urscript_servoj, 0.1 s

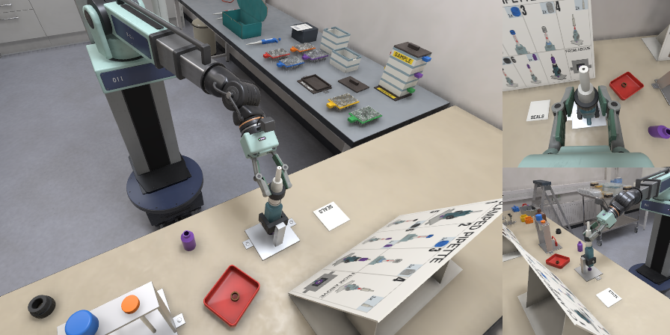R joints -15 87 78 84 -29 -34 -145, 840 150 202, 84 -5 -54, -7 -100 -1, 41. Torso joints 649. Base. Camera 1156 -105 681, -59 35 -72, 49 87 3
servoj([-0.2640, 1.5150, 0.078, 0.084, -0.4999, -0.5985, -2.5265])
rq_move(147)
set_torso([0.649])
set_base([0.000, 0.000, 0.0000])

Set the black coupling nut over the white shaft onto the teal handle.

servoj([-0.2627, 1.5139, 0.079, 0.084, -0.4848, -0.6056, -2.5364])
rq_move(173)
set_base([0.000, 0.000, 0.0001])
